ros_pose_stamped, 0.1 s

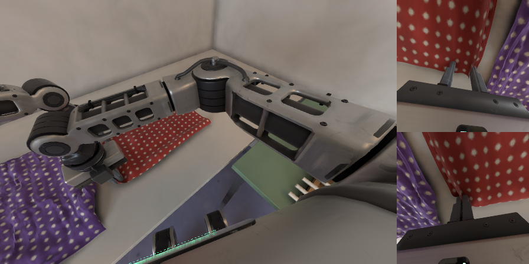R 316 161 820, 0 0 -100, 39 -92 0, 2. L 462 225 814, 1 -2 -100, -39 92 -2, 34. Base. Head -17 52. Camera 112 -23 1212, 59 -18 -78, -30 -96 0
right_pose: {position: {x: 0.3158, y: 0.1610, z: 0.8199}, orientation: {x: 0.980, y: 0.200, z: -0.002, w: 0.001}}
right_gripper: {position: 0.0021}
left_pose: {position: {x: 0.4620, y: 0.2249, z: 0.8138}, orientation: {x: -0.200, y: 0.980, z: -0.011, w: 0.001}}
left_gripper: {position: 0.0343}
base: {forward: 0.0000, left: 0.0000, turn_left: 0.000}
head: {pan: -0.301, tilt: 0.900}

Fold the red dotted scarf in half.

right_pose: {position: {x: 0.3160, y: 0.1612, z: 0.8195}, orientation: {x: 0.980, y: 0.200, z: -0.002, w: 0.001}}
right_gripper: {position: 0.0020}
left_pose: {position: {x: 0.4625, y: 0.2240, z: 0.8118}, orientation: {x: -0.200, y: 0.980, z: -0.015, w: 0.002}}
left_gripper: {position: 0.0279}
